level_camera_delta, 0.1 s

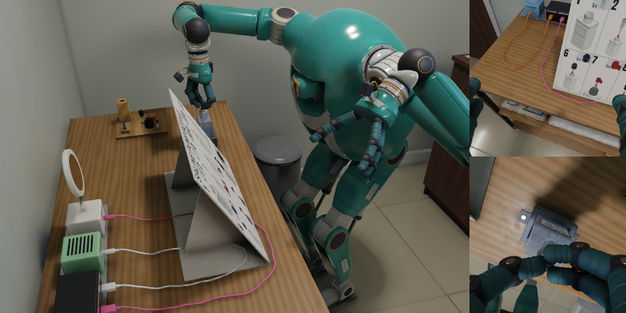R -115 608 1215, -1 100 -1, -65 0 76, 0, tips 0 -10 129, 12 5 130, -12 6 131. L 203 486 759, -68 61 -41, -50 3 87, 126, tips 0 75 145, 12 -74 147, -12 -74 147. Base. Camera 1542, -1 55 84, 100 2 0

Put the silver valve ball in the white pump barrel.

R498502500500500500501t500500499i500500500m500499499 L500500500
